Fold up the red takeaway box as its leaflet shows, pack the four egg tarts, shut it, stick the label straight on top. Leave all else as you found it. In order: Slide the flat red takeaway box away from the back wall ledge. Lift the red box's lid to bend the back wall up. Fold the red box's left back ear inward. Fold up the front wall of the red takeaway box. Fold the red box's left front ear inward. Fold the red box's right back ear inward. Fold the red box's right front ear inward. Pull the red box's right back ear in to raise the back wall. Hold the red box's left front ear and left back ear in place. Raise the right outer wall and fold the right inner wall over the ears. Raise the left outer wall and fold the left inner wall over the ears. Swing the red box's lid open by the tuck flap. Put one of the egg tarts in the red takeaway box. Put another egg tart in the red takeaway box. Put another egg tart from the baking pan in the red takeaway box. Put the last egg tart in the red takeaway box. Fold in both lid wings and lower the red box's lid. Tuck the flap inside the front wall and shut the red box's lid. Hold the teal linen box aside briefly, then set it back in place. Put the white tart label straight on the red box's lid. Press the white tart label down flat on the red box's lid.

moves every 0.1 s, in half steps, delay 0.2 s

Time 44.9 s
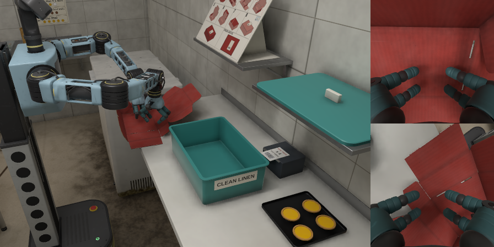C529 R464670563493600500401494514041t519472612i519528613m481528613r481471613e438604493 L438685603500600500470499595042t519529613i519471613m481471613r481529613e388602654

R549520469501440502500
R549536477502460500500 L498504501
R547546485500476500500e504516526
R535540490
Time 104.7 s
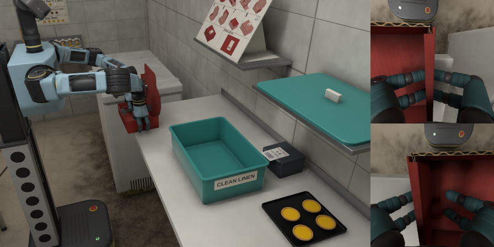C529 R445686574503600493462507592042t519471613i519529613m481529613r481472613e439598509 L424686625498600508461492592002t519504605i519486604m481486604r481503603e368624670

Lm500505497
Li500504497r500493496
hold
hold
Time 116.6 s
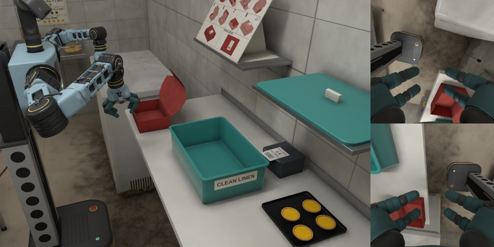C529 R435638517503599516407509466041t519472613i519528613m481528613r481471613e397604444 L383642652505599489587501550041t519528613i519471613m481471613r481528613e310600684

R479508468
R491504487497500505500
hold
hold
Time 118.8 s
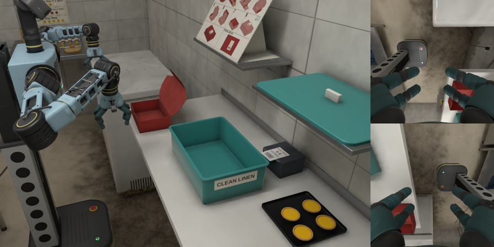C529 R431640509495599513406500465095t519444631i519554630m481554630r481446630e392610442 L376640654505599487594500535041t519528613i519471613m481471613r481528613e301598680

Rt500497500i500504500
Ri500502500
R497500505500512502500t500512500i500487500m500487500r500513500 L500486500501498494500
R495500513498536501500t500512500i500487500m500487500r500513500 L503460503505498487500
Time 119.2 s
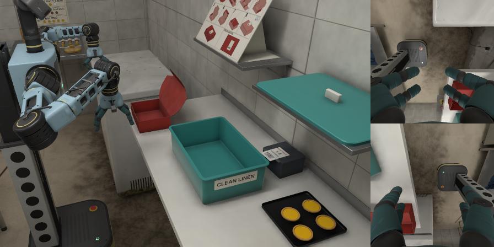C529 R431640509495599513406500465112t519434631i519566631m481566631r481434631e392610442 L376640654505599487594500535041t519528613i519471613m481471613r481528613e301598680

R492500523495560503500t500511500i500488500m500488500r500511500 L509428504510496476500
R491498529493574502500t500510500i500489500m500489500r500511500 L513398505513494464500
R490498531493580502500t500511500i500488500m500488500r500511500 L515388506514494460500e487506495
R490498531493582502500t500501500i500496500m500496500r500504500 L513394505514494462500e493506496
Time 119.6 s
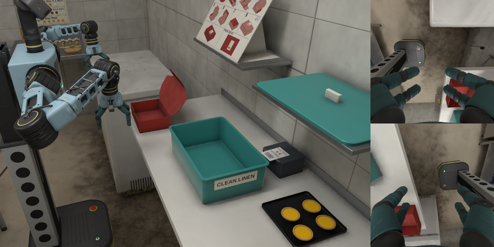C529 R430640511497599512401499484090t519447631i519553631m481553631r481447631e394608443 L378633655513599490593491536041t519528613i519471613m481471613r481528613e299597679

R490500531493582504500t500511500i500481500m500481500r500519500 L511420505509496471500
R492500531493582504500t500504500i500496500m500497500r500504500 L506452501
R492500531492582506500t500503499 L502476500
R492498533493582504500
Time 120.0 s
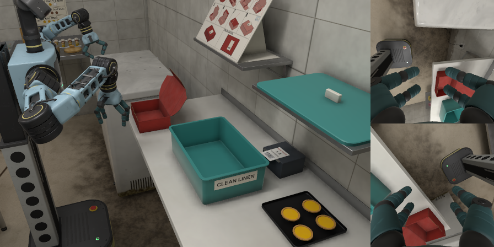C529 R429640516500600508404497528066t519458632i519539632m481539632r481460632e399603445 L380618656531595498588472537041t519528613i519471613m481471613r481528613e298598679

R492498533493582504500
R490500533493582502500
R490500531494582500500i500501500
R490500531494582500500e533460525
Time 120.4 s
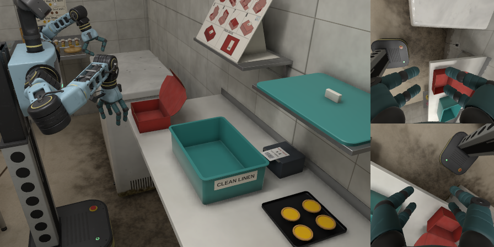C529 R428640521500600504426498567067t519458631i519541631m481542631r481458631e405597448 L381616656533594498588470537041t519528613i519471613m481471613r481528613e298598679

R494498525496570501500
R496498516498546501500
hold
hold
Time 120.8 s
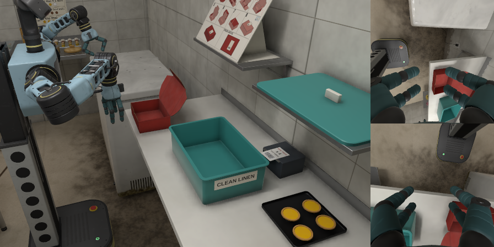C529 R427640526501600500459500591068t519458631i519542631m481542631r481458631e410592452 L381616656533594498588470537041t519528613i519471613m481471613r481528613e298598679

hold
hold
R498500500
B502499500
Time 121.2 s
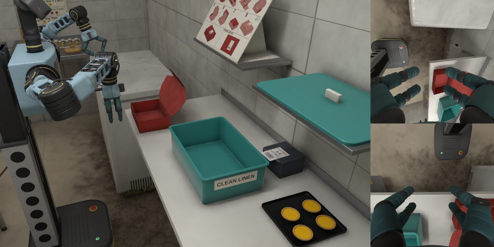C529 R427640527500600500465500594068t519458631i519542631m481542631r481458631e410591452 L381616656533594498588470537041t519528613i519471613m481471613r481528613e298598679

B507494500
B515488500
B523481500
B531475500
B538470501
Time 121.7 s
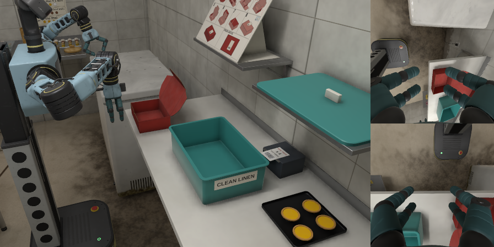C529 R431639525501600500465500594068t519458631i519542631m481542631r481458631e417591450 L385616655534594498588469537041t519528613i519471613m481471613r481528613e305598677

B543466501
B547462501
B551459500
B553458500
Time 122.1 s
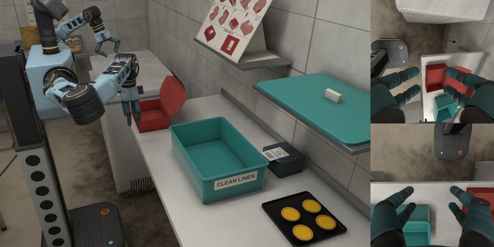C529 R452640519500600500465500593068t519458631i519542631m481542631r481458631e439591443 L406616648533594498588470538041t519528613i519471613m481471613r481528613e326598670

B553458501
L500500498 B553458501
B551459501
B548461500
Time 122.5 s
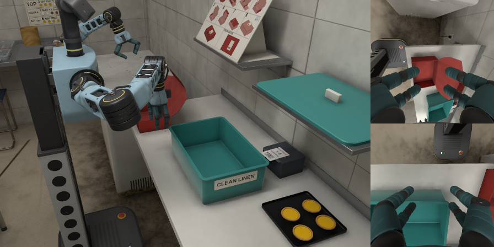C529 R481640510500600500464500593068t519458631i519542631m481542631r481458631e467591434 L434616639533594498588470538041t519528613i519471613m481471613r481528613e354598661

B544464500
B539469500
B533474501
B526480501
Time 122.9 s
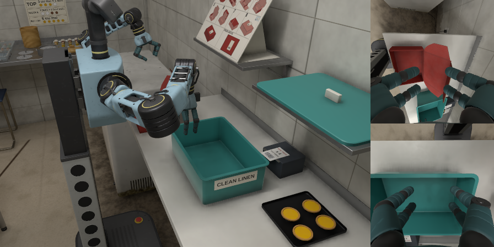C529 R505640502500600500464500593068t519458631i519542631m481542631r481458631e491591427 L459616631533594498588470538041t519528613i519471613m481471613r481528613e377598653

B518486500
B510492500
L493498502500500498500
hold
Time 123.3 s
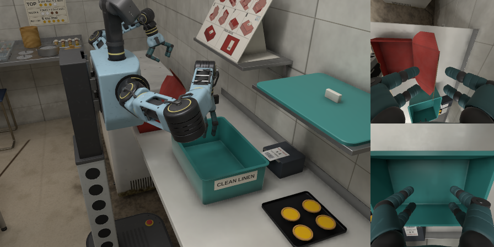C529 R518640498500600500464500593068t519458631i519542631m481542631r481458631e501591424 L471616627533594498588470538041t519528613i519471613m481471613r481528613e387598650

L496500501
hold
hold
hold
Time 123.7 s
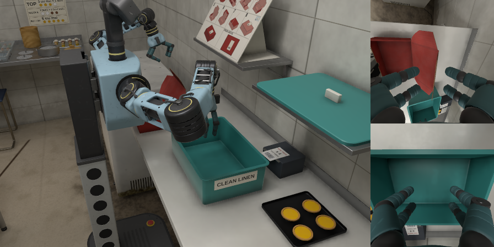C529 R517640498500600500464500593068t519458631i519542631m481542631r481458631e501591424 L470616627534594499587469538041t519528613i519471613m481471613r481528613e388598650

hold
hold
hold
hold
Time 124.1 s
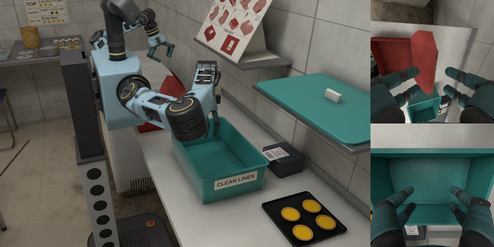C529 R518640498500600500464500593068t519458631i519542631m481542631r481458631e501591424 L471616627534594499587469538041t519528613i519471613m481471613r481528613e388598650

hold
R511500472500508500500
R525500442500516500500
R543500403500528500500
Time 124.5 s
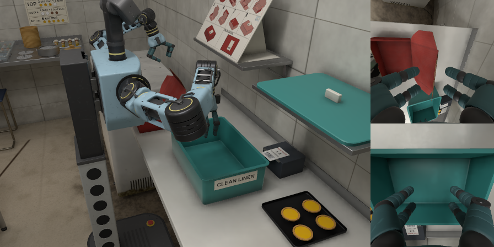C529 R518640498500600500464500593068t519458631i519542631m481542631r481458631e501592423 L471616627534594499587469538041t519528613i519471613m481471613r481528613e388598650

R557502372500538500500
R562502349500546500500
R563504336498548500500
R561502330498550500500
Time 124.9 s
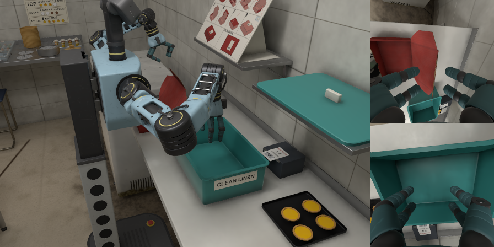C529 R525640484500600501478499598068t519458631i519542631m481542631r481458631e490603416 L471616627534594498587469538041t519528613i519471613m481471613r481528613e388598650

R559504327496550499500
R561514328496550501500e444514486
R564530335496552501500
R564560349496552499500
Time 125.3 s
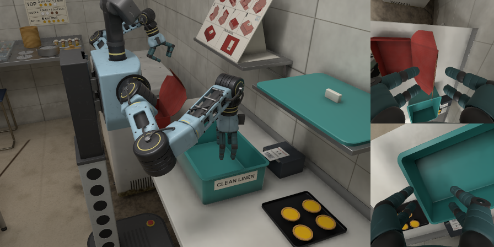C529 R536640458500600502505498600068t519458631i519542631m481542631r481458631e478611413 L471616627534594498587469538041t519528613i519471613m481471613r481528613e388598650

R567588370496552499500
R573616399496550499500
R582630428497550497500
R603618458497550497500
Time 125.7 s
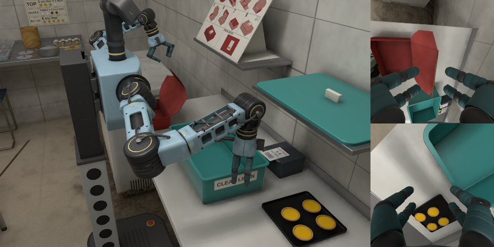C529 R546650436499600502532499595068t519458631i519542631m481542631r481458631e476610412 L471616627534594499587469538041t519528613i519471613m481471613r481528613e388598650

R625592479497548497500
R638556499497546497500
R637524511497542497500
R615504516497534495500e610464571
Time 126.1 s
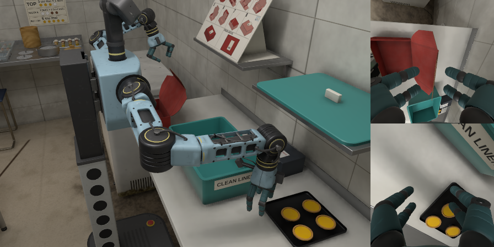C529 R562668429498600501555500583068t519458631i519542631m481542631r481458631e491604417 L471616627534594499587469538041t519528613i519471613m481471613r481528613e388598650

R586494517497526495500
R555490512
R533492508499508496500
hold
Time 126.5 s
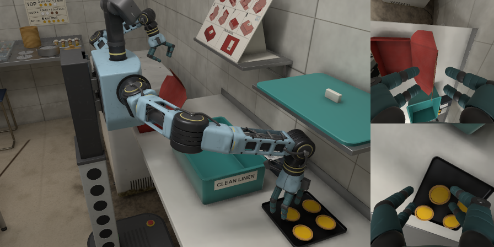C529 R580669431499600500569501572068t519458631i519542631m481542631r481458631e506599426 L471616627534594499587469538041t519528613i519471613m481471613r481528613e387598650

R505498503500502498500
hold
hold
hold
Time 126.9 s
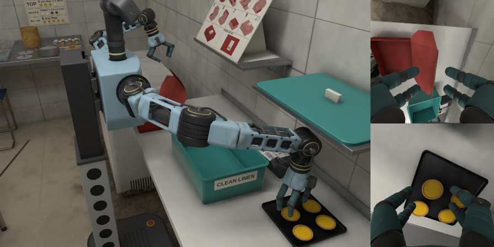C529 R583669431500600500571500570068t519458631i519542631m481542631r481458631e508599428 L471616627534594499587469538041t519528613i519471613m481471613r481528613e387598650

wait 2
R498520500500510500500t500505501i500496500m500495500r500504500
R500542502500518500500
R500554502500518500500t500505500i500495500r500504500
R500552502t500505500i500495500m500495500r500504500
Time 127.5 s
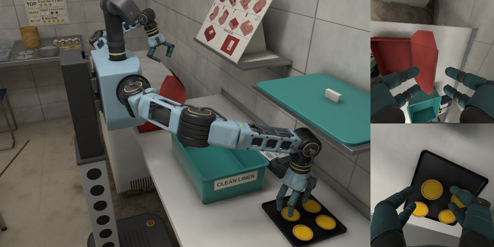C529 R583671432500600500574500567062t519461632i519539631m481539631r481460631e508600428 L471616627534594499587469538041t519528613i519471613m481471613r481528613e387598650

R498540500t500505500i500495500m500495500r500505500
R496528499t500505500i500495500m500495500
R496516501t500505500i500495500m500495500r500505500
R498508501t500505500i500495500m500495500r500505500
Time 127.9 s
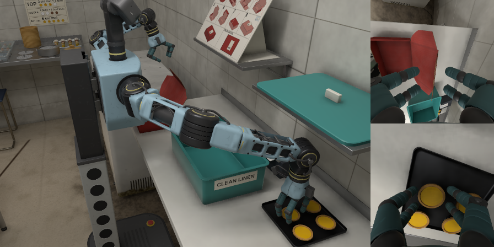C529 R583679432500600500577500563051t519467631i519534631m481534631r481465631e510602430 L471616627534594499587469538041t519528613i519471613m481471613r481528613e387598650

R498506501t500506500i500495500m500495500r500505500
Rt500501500i500495500m500498500r500505500
Ri500498500m500500499r500501500
Rt500504499i500495499m500494499r500505499
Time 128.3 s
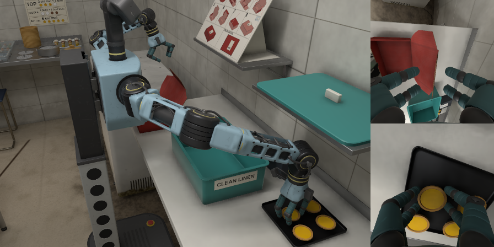C529 R583680432500600500577500563043t519471632i519530632m481531631r481469632e510602430 L471616627534594499587469538041t519528613i519471613m481471613r481528613e387598650

R498502500t500506498i500493498m500492498r500507498
Rm500492499
hold
Rr500506499
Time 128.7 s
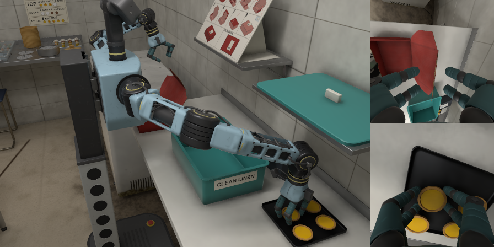C529 R583680432500600500577500563039t519473630i519528631m481529631r481471631e510602430 L471616627534594499587469538041t519528613i519471613m481471613r481528613e388598650

Rt500504500
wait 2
R498474500
R498450500
R490434500500498500500
R476432496500494500500
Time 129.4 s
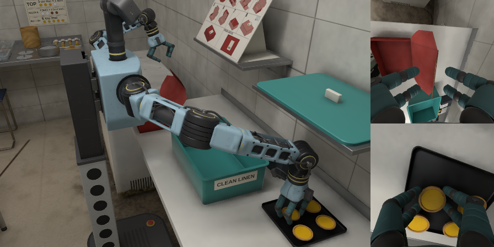C529 R583678432500600500577500563038t519474631i519527631m481528631r481471631e509601429 L471616627534594499587469538041t519528613i519471613m481471613r481528613e387598650

R439452489500482500500
R402470482500470500500
R363476480500458500500
R342464488500452500500
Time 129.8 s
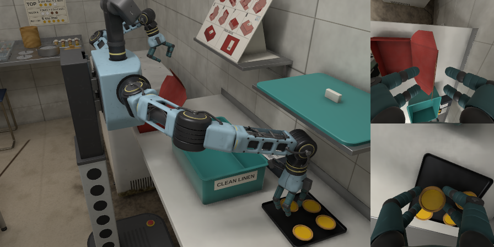C529 R576669430500600500572500569037t519474631i519527630m481528631r481471631e501601422 L471616627534594499587469538041t519528613i519471613m481471613r481528613e387598650

R348432507500448500500
R365400530500446500500
R387378558500444502500
R403374583499442504500e464520495
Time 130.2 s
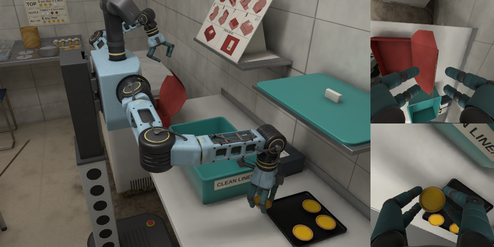C529 R553661430501600500551499586036t519474631i519527630m481528631r481471631e478608412 L471616627534594499587469538041t519528613i519471613m481471613r481528613e388598650

R411390610499442504500e492510500
R416412632500442502500e506492500
R415440650500444502500
R416462663499444504500
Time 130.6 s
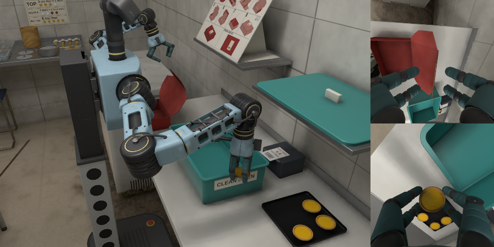C529 R539643445502600500523500597036t519474631i519526630m481528631r481471631e474610412 L471616627534594499587469538041t519528613i519471613m481471613r481528613e388598650

R423480670501442504500
R430494674501442504500
R439504672503444505500
R446510666503448503500
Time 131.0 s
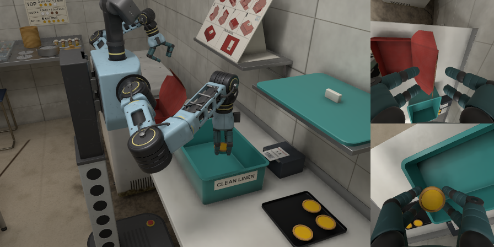C529 R527638471502600499493501600036t519474631i519526630m481528631r481472631e483605413 L471616627534594499587469538041t519528613i519471613m481471613r481528613e388598650

R457510642503456503500
R466508613503466503500
R478504573503478503500
hold
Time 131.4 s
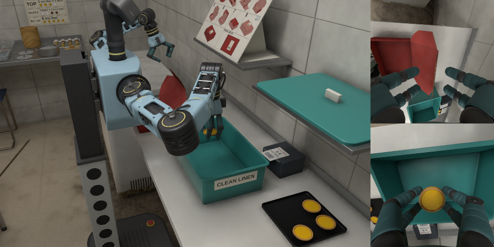C529 R521639494501600499469502595036t519474631i519526630m481528631r481472631e500597422 L471616627534594499587469538041t519528613i519471613m481471613r481528613e388598650

R492502517
hold
R498500501
hold
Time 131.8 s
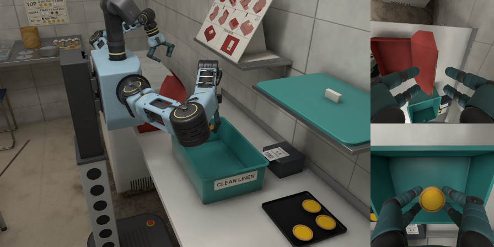C529 R519640499500600500464500593036t519474631i519526630m481528631r481472631e504596425 L471616627534594499587469538041t519528613i519471613m481471613r481528613e387598650

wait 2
B499502500
B494509500
B488518500
B482528499
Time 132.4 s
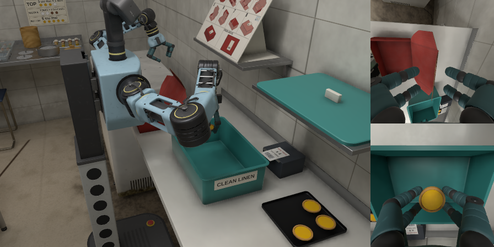C529 R519640499500600500464500593036t519474631i519526630m481528631r481472631e503596426 L471616627534594499587469538041t519528613i519471613m481471613r481528613e386598651

Ri500497500 B477536499
B472543499
B469549499
B466553499
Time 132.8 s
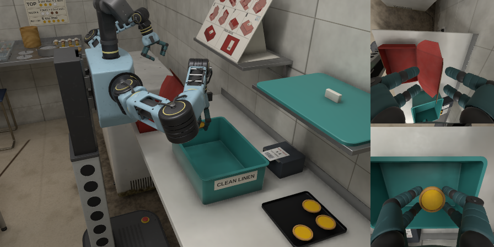C529 R506640508500600500464500593036t519474631i519526631m481528631r481472631e488596436 L458616636534594499587469538041t519528613i519471613m481471613r481528613e372598661

Ri500496499 B464556499
B464556499
B465555499
B467552499
